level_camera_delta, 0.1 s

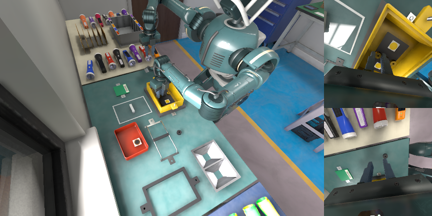R -44 556 824, 0 100 1, 90 0 44, 29. L 23 643 571, 0 100 -1, 73 1 68, 17. Base. Camera 690, 4 80 60, 100 -5 0

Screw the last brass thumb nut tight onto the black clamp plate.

R500500500 L501499501500503500510 B500500500
